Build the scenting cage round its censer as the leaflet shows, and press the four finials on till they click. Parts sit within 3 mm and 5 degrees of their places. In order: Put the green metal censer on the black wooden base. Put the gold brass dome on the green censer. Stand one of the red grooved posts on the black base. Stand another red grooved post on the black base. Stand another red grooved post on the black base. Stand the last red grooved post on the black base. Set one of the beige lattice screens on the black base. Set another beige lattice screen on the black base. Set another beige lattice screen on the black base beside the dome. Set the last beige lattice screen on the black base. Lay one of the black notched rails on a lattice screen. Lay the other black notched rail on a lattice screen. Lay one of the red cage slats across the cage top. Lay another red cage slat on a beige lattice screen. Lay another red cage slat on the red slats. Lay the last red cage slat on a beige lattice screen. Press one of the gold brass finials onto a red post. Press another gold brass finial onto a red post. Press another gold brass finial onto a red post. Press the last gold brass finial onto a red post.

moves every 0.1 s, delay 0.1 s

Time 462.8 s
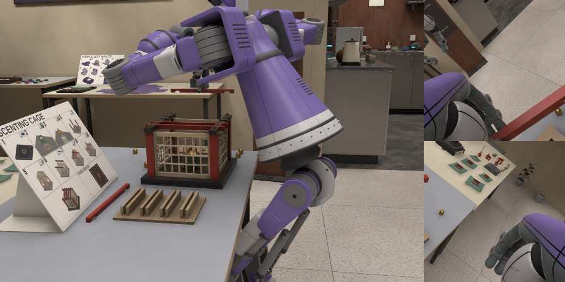C515 R504544705500600500401500512023t515527624i523566625m507566625r490540566e598508682 L494557644500600500446500416008t516466625i524442625m506442626r490459561e432537575

L519500501500509500500
hold
L503500500
L500500500500500499500
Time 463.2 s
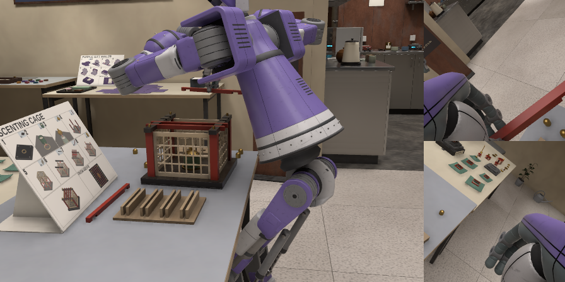C515 R504544705500600500401500512023t515527624i523566625m507566625r490540566e598508682 L498557644499600500441500419008t516465625i524442625m506443626r490459561e434537578

hold
hold
Lt500494498i499503499 B499501503
B497503513
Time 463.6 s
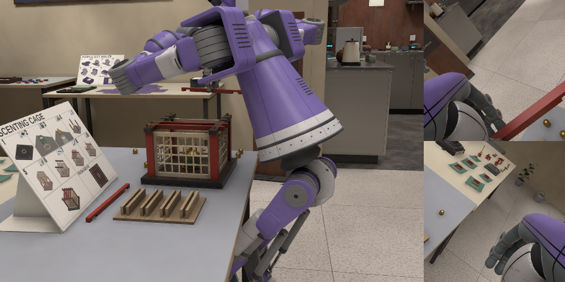C515 R504544705500600500401500512023t515527624i523566625m507566625r490540566e598508682 L498557644500600500441500419008t516466625i524442625m506443626r490459561e434538577

B492508529
B487512547
B483515560
B481517569
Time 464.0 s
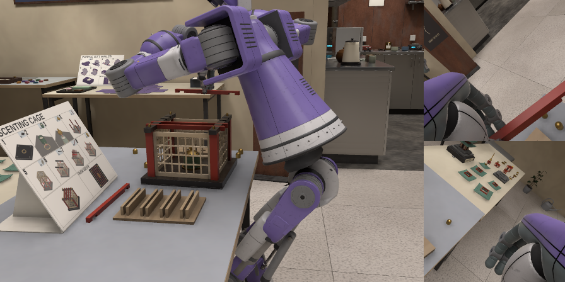C515 R488544692500600500400500498023t515527624i523566625m507566625r490540566e586508683 L490557631500600500453500412008t516466625i524442625m506443626r490459561e435538559

B479518572
L500500500 B480518570
B482516563
Lt499494499m500503499 B486513551
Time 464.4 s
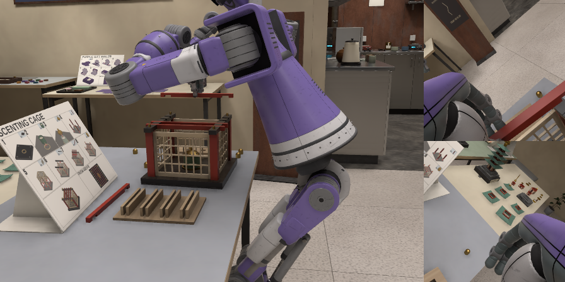C515 R469544670500600500402500479023t515527624i523566625m507566625r490540566e567508680 L483557610500600500471500404008t516466625i524442625m506443626r490459561e443538529

B491509535
B495504518
hold
hold
